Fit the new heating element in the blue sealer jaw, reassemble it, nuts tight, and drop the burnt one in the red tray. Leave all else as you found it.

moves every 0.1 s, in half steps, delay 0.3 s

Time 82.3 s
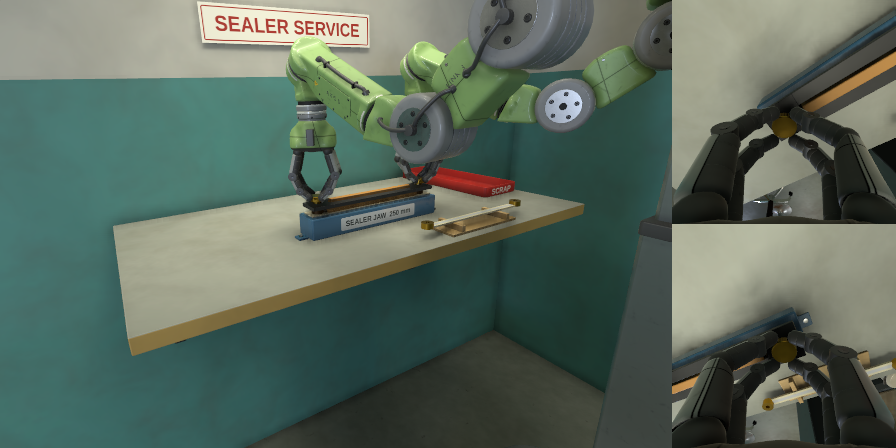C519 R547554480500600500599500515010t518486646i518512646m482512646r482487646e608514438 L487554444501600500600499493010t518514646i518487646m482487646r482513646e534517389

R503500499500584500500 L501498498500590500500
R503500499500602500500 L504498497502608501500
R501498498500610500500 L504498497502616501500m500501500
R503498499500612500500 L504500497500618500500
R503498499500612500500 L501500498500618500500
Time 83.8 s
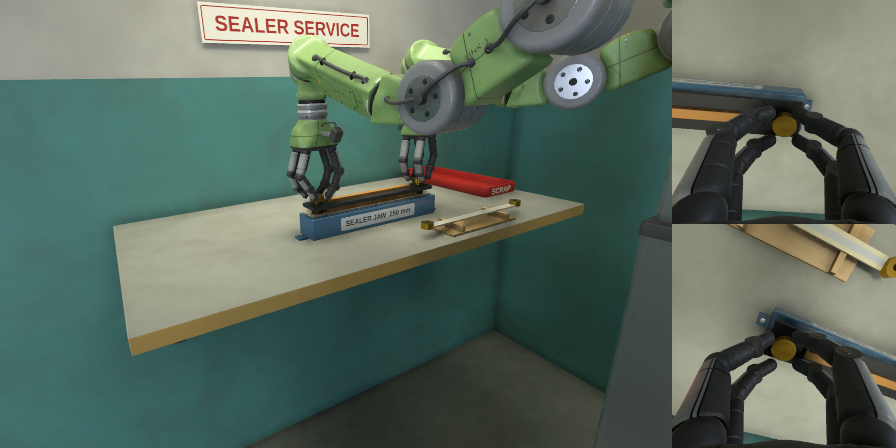C519 R547553480500600500433500425018t518483646i518517646m482517646r482483646e610503437 L487553444500600500412500453018t518517647i518483647m482483647r482518647e536507387

R501498498502612501500 L503498499500618500500
R503498499502610501500 L503498499500618500500
R503498499500612500500 L501498498500618500500
R501498498499612502500e499492502 L504498497500616500500e499492502
R503500499500612500500 L503498499502618501500
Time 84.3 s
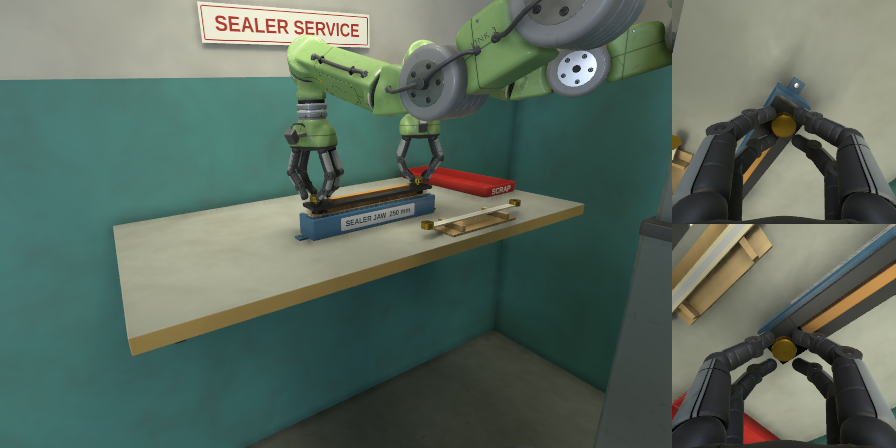C519 R547553480500600500402500519018t518483646i518517646m482517646r482483646e611498436 L487553444500600500418500557018t518517647i518483647m482483647r482518647e537502386

R503500499500610500500 L501498498502618501500
R503498499500612500500e500490500 L501498498500618500500e499492502
R504498497500612500500 L503500499500618500500
R503498499500612500500e500496500 L503500499500614500500e499500502
R501498498502612501500e500504500 L503504499500596500500
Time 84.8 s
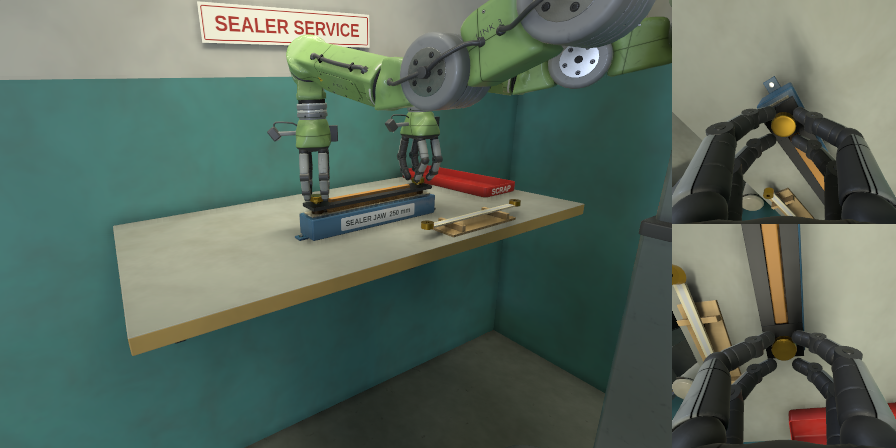C519 R547553480500600500466500594018t518483646i518517646m482517646r482483646e611494436 L487553444500600500513500599018t518517647i518483647m482483647r482518647e537499386

R501500498500608500500t500502500i500498500m500498500r500502500 L501506498500574500500t500497500i500503500m500504500r500497500
R501504498500590500500t500504500i500496500m500496500r500504500 L501504498500542500500t500495500i500505500m500506500r500495500
R503510499500566500500m500496500r500504500 Lt500495500r500495500
R503506499500536500500t500504500i500496500m500496500r500504500 Lt500495500i500505500m500506500r500495500
Rt500504500i500496500m500496500r500504500 Lt500495500i500505500m500506500r500495500
